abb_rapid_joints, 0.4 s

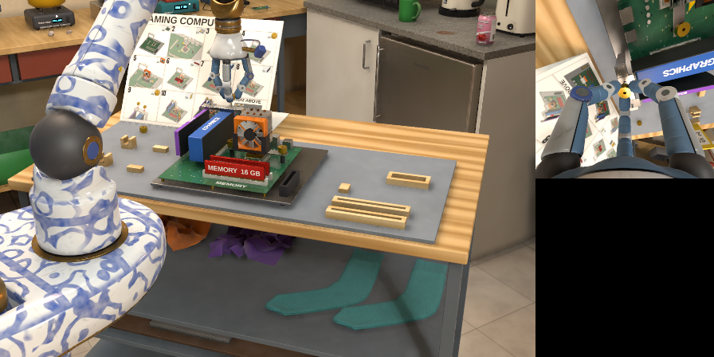R joints -16 43 2 65 -1 73 -137, 607 171 139, 0 0 -100, -91 42 0, 14, tips 0 -15 146, 13 7 146, -14 8 146. Torso joints 569. Base. Camera -476 -910 638, 67 60 -43, 66 -75 -2
MoveAbsJ [-16.3,42.6,1.9,64.9,-1.4,72.7,-136.8], vmax, fine, tool0;
g_MoveTo 14.4;
Set_thumb [0.0,-14.7,146.2];
Set_index [13.3,7.4,146.1];
Set_middle [-13.5,7.7,145.7];
Set_torso [569.0];
Set_base [0.0,0.0,0.0];

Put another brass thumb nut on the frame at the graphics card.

MoveAbsJ [-16.2,43.0,2.0,65.7,-1.4,71.4,-136.7], vmax, fine, tool0;
g_MoveTo 0.0;
Set_thumb [0.0,-6.6,142.4];
Set_index [4.0,1.0,141.1];
Set_middle [-4.2,1.1,140.7];
